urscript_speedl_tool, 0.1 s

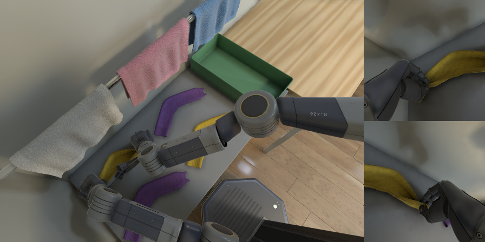R -173 753 209, -1 100 2, -55 -3 83, 1, tips 16 43 121, 20 59 124, 4 59 124, -13 57 122, -28 58 109. L -305 752 71, 0 100 1, 89 0 -46, 0, tips 16 -44 121, 21 -57 125, 4 -56 124, -12 -54 121, -28 -56 109. Camera 775, -2 92 40, 100 3 0

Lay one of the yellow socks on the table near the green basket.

speedl(in_tool([-0.020, -0.009, -0.058, 0.00, 0.00, 0.00]), a=5) # right
rq_move(255) # right
set_thumb([0.000, 0.000, 0.000]) # right
set_index([0.000, 0.000, 0.000]) # right
set_middle([0.000, 0.000, 0.000]) # right
set_ring([0.000, 0.000, 0.000]) # right
set_little([0.000, 0.000, 0.000]) # right
speedl(in_tool([0.013, 0.020, -0.058, 0.00, 0.00, 0.00]), a=5) # left
rq_move(255) # left
set_thumb([0.000, 0.000, 0.000]) # left
set_index([0.000, 0.000, 0.000]) # left
set_middle([0.000, 0.000, 0.000]) # left
set_ring([0.000, 0.000, 0.000]) # left
set_little([0.000, 0.000, 0.000]) # left
